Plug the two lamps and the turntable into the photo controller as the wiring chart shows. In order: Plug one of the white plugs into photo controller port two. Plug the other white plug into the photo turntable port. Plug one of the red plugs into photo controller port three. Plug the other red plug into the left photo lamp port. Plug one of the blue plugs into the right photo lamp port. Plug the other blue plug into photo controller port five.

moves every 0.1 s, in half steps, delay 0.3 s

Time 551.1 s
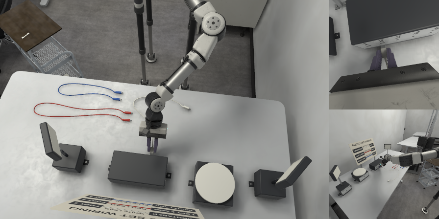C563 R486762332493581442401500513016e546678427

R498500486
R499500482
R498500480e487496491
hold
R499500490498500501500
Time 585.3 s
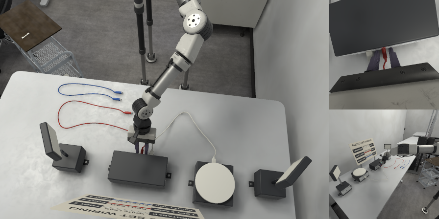C563 R475763330494588453401500513026e530667418

R505458538e531456511
R505458544e531452513
R508456554e537454518
R506454561e541452523
R508454567e539450526
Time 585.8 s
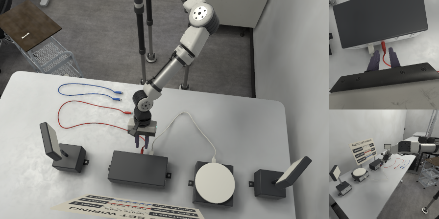C563 R476756336494588453401500513026e534661419

R507456563e535452527
R504474539
hold
hold
hold
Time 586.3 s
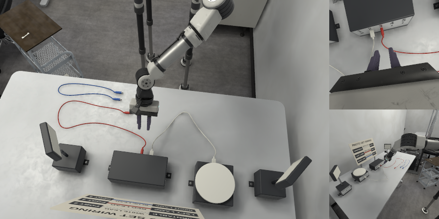C563 R478744352494588452401500513026e545647426

R490506514500478500500
R477512526500456500500
R470514532500448500500e456518474
R470514532500446500500e452520473
R471512534500446500500e450524474
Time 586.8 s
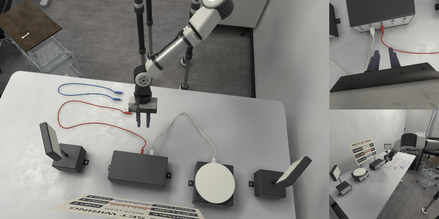C563 R476744355499588452400500502026e544647425

R471514534500446500500e446524475
R473514534500448500500e445522477
R471514534502448499500e448528480
R471514534502448499500e444528482
R471514534500446500500
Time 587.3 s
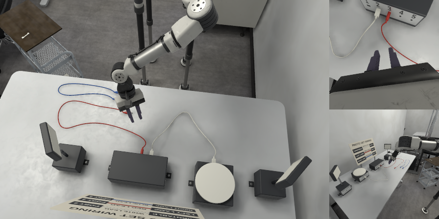C563 R469748364522588458412500453026e532653419

R471512534500446500500
R471514536500448500500
R469516537500448500500e454530493
R468518537500448500500e448530493
R466526538502448499500e453538498
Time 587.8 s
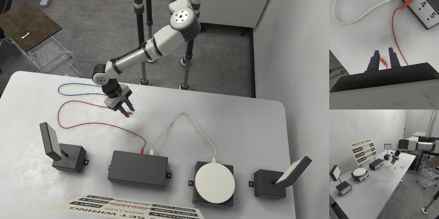C563 R461752373539588474445500416026e518661414

R466534538502452499500e454544500
R479524525500470500500
hold
R500500500500498500500
R500500500
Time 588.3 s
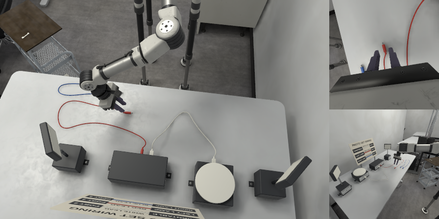C563 R452758383547588495488501401026e505671413

hold
R502502499
R510516497
R518534497500498500500
R520542498
R520542498498498501500
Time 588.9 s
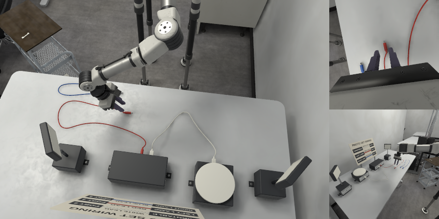C563 R452759384547588496491501400026e504672413

R514534498
R506526498e496508501
R502520499500500500500
R500514500
R500508500
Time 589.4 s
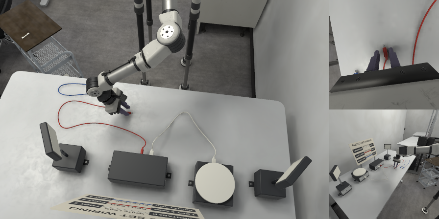C563 R457769383547588496492500400026e506678414

hold
hold
R501500502
R501498502500500500474
hold
hold
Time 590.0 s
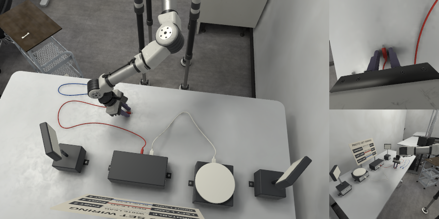C563 R457772383547588496492500400026e505679414

hold
hold
hold
R502496499
R502478499
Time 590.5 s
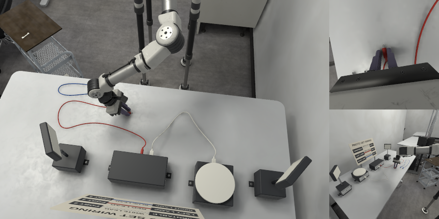C563 R457771383547588496492500400011e505679414

R500456500
R498442501
R500434500e511460495
R500430500502500499500e513454496
R500432500e514460498
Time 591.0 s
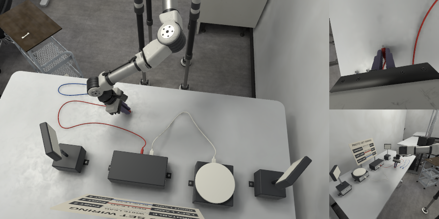C563 R457766383547588496492500400010e507676414

R500458500e508476500
R500486500
hold
R500502500
hold
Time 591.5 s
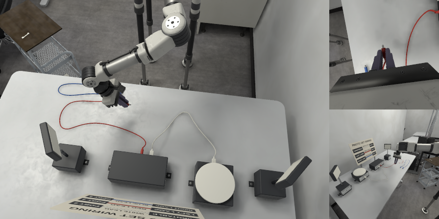C563 R457750383547588496492500400010e510667413

hold
B504504500
B512513500
B521522500
B527530500
B531534500
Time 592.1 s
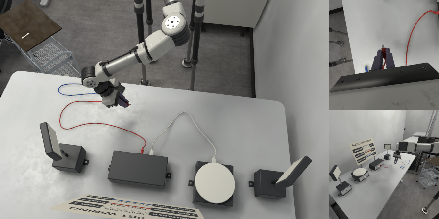C563 R457750382548588497492500400010e510667413

B532535500
B531534500
B527530500
B522523500
B514515500
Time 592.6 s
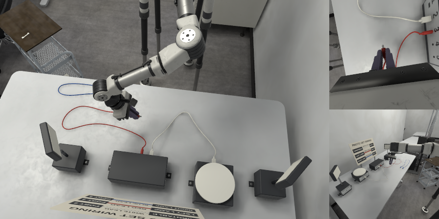C563 R471750366547588497492500400010e524667396

hold
hold
hold
hold
hold
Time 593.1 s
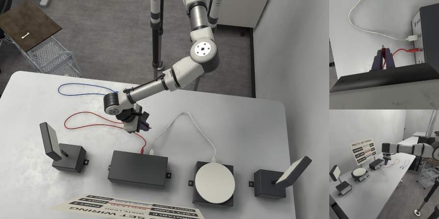C563 R481750354547588497492501400010e534667385

hold
hold
hold
R543502491500516500500
R585504484500532500500e577478512
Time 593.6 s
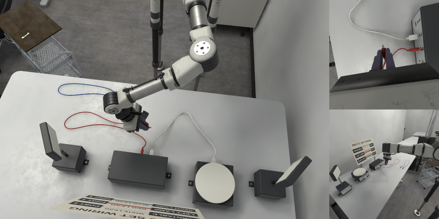C563 R481750355547588497492500400010e533667385

R605504482500538500500e594470521
R603502481500538500500e594468526
R600504480500538500500e587470530
R599504482500536500500e586470536
R601502481500536500500e586470542
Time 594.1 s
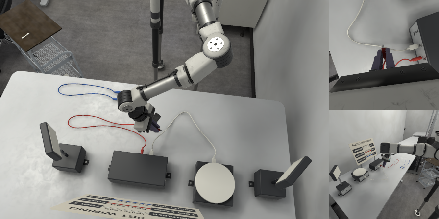C563 R495751352546588488473500404010e547663388

R599504482500538500500e581470546
R600506484500538500500e579472551
R599504482500538500500e573470555
R599502482500538500500e568472558
R599502482500536500500e563472560
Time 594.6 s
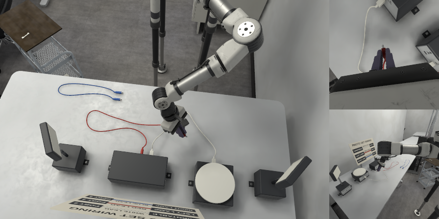C563 R522752347539588472441500419010e570655398

R600504484500532500500e559478561
R599504482500530500500e549482556
R600504484500528500500e541482552
R600502484498526501500e542498554
R600504484500524500500e542510556
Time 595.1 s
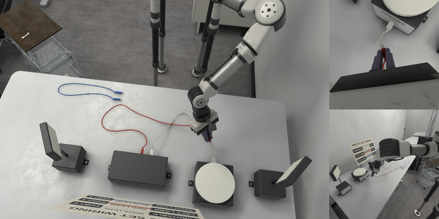C563 R549753342527588461417500444010e588648414

R598504484500524500500e534510548
R597502483500526500500e531516547
R600502484500526500500e528522544
R600504484500526500500e524530539
R598504485500526500500e521536533
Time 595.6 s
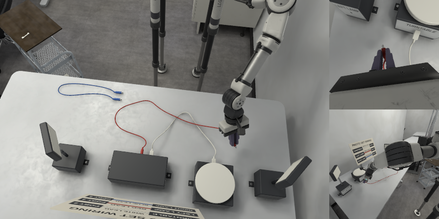C563 R576754337517588456406500466010e599647428

R595504483498526501500e516542524
R591506482498526501500e512554517
R570510474499526498500
R546516465499524498500
R517522453499522498500
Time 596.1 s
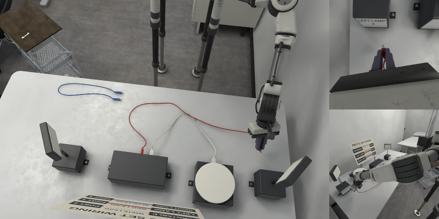C563 R602755332505588453401500489010e605656437

R502524451499520498500
R494516468499514498500
R496506489
hold
hold
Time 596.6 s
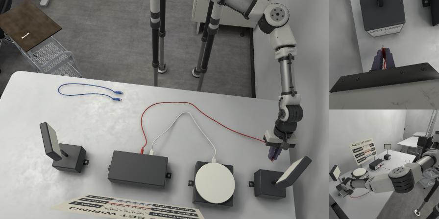C563 R613760322495588453401500510010e602673432

hold
hold
R491508492
R482514483500502500500
R480514477
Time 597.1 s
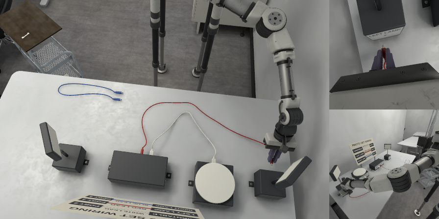C563 R613761320494588453401500513010e601675431

R487510479500502500500
R492504480
R497500482
R499500484
R500500485e488498483
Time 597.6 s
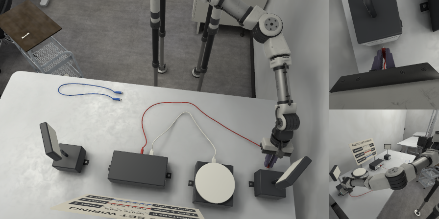C563 R609763316493588453401500514010e598677427

R497500484
R496500480
R495498476
R496498472
hold
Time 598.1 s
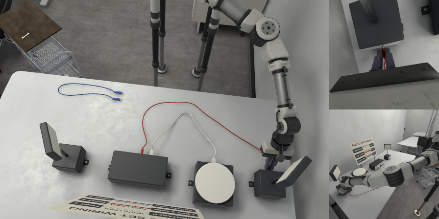C563 R609764313493589454401500514010e595678422

hold
R496496480
hold
R497496482
R496496487
R498496492
